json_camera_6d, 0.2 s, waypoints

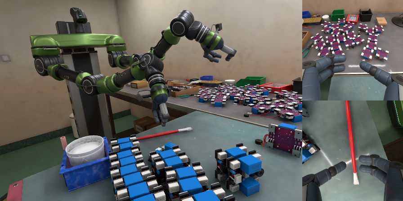R 41 90 613, 11 98 19, -21 -16 96, 26, tips 0 -22 129, 12 21 130, -12 21 130. L 305 -171 690, 68 45 58, 53 25 -81, 28, tips 0 23 130, 12 -21 131, -12 -22 131. Camera 290, -10 -96 -25
{"right": {"position": [0.041, 0.090, 0.613], "rotation": [-0.971, 0.146, -0.189, -0.212, -0.162, 0.964], "gripper": 0.026, "thumb": [0.000, -0.022, 0.129], "index": [0.012, 0.021, 0.130], "middle": [-0.012, 0.021, 0.130]}, "left": {"position": [0.305, -0.171, 0.690], "rotation": [0.515, -0.854, 0.070, 0.527, 0.251, -0.812], "gripper": 0.028, "thumb": [0.000, 0.023, 0.130], "index": [0.012, -0.021, 0.131], "middle": [-0.012, -0.022, 0.131]}}

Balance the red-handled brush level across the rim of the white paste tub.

{"right": {"position": [0.044, 0.104, 0.617], "rotation": [-0.971, 0.149, -0.188, -0.212, -0.160, 0.964], "gripper": 0.026, "thumb": [0.000, -0.022, 0.129], "index": [0.012, 0.021, 0.130], "middle": [-0.012, 0.021, 0.130]}, "left": {"position": [0.305, -0.171, 0.690], "rotation": [0.514, -0.855, 0.069, 0.527, 0.251, -0.812], "gripper": 0.028, "thumb": [0.000, 0.023, 0.130], "index": [0.012, -0.022, 0.131], "middle": [-0.012, -0.022, 0.131]}}
